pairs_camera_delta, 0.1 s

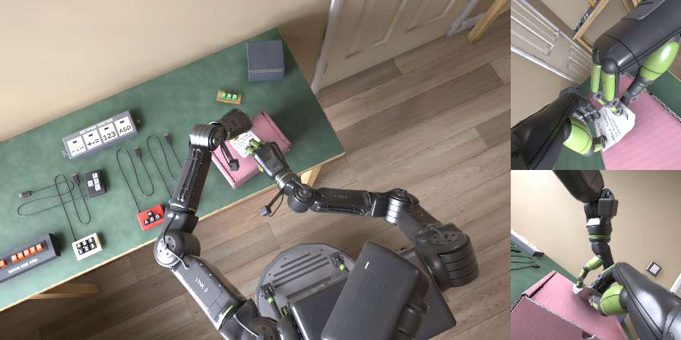R -11 -60 1306, -42 -36 84, -43 -73 -53, 0, tips 15 42 123, 24 54 125, 6 54 125, -10 43 56, -22 42 51. L -51 -113 1338, -7 11 99, -80 59 -12, 34, tips 15 -22 125, 21 -70 126, 4 -71 125, -13 -72 121, -27 -74 110. Base. Camera 1349, -2 -26 -96

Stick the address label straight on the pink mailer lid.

R: position x=-1 y=+0 z=+1 grip=+1 thumb thumb_x=+0 thumb_y=-3 thumb_z=+0 index index_x=+0 index_y=+3 index_z=+0 middle middle_x=+0 middle_y=+3 middle_z=+0 ring ring_x=+0 ring_y=+0 ring_z=+0 little little_x=+1 little_y=-1 little_z=+1 | L: position x=-1 y=+2 z=+6 rotation rx=-0.1 ry=+0.2 rz=+0.0 thumb thumb_x=+1 thumb_y=+0 thumb_z=-1 index index_x=+0 index_y=-2 index_z=+0 middle middle_x=+0 middle_y=+0 middle_z=+1 little little_x=+0 little_y=-1 little_z=+0 | base forward=+0 left=+0 turn_left=+0.0
